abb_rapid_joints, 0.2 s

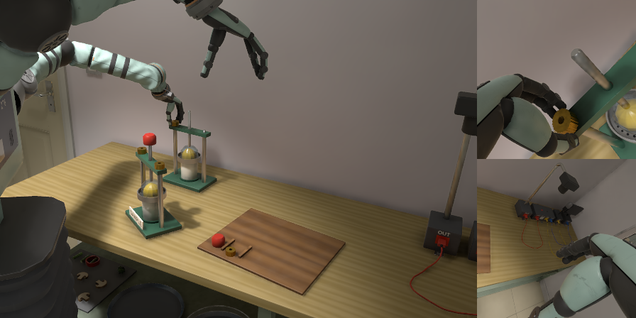R joints 128 56 -92 86 -109 92 -150, 508 -108 558, 0 0 -100, 100 0 0, 81, tips 13 -10 103, 18 89 104, 3 90 105. L joints 38 95 -55 83 82 -58 79, 437 638 223, -1 -1 -100, -66 -75 1, 30, tips 13 -18 104, 21 -62 106, 5 -61 105. Torso joints 392. Base. Camera 368 -883 723, 18 90 -39, 98 -18 4
T_ROB_R: MoveAbsJ [127.8,55.7,-92.0,86.5,-109.2,92.1,-149.9], vmax, fine, tool0;
T_ROB_R: g_MoveTo 80.6;
T_ROB_R: Set_thumb [12.6,-10.3,103.3];
T_ROB_R: Set_index [17.8,89.0,104.3];
T_ROB_R: Set_middle [3.4,89.6,105.3];
T_ROB_L: MoveAbsJ [37.7,95.3,-55.0,83.1,81.8,-58.4,79.4], vmax, fine, tool0;
T_ROB_L: g_MoveTo 30.3;
T_ROB_L: Set_thumb [12.9,-18.2,104.4];
T_ROB_L: Set_index [20.8,-61.5,105.6];
T_ROB_L: Set_middle [5.0,-60.7,105.4];
Set_torso [391.9];
Set_base [0.0,0.0,0.0];

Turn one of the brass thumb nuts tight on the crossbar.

T_ROB_L: MoveAbsJ [44.3,88.7,-56.3,79.9,82.3,-84.4,113.5], vmax, fine, tool0;
T_ROB_L: g_MoveTo 30.8;
T_ROB_L: Set_thumb [13.0,-17.9,104.5];
T_ROB_L: Set_index [19.8,-61.4,105.6];
T_ROB_L: Set_middle [5.0,-59.9,105.4];
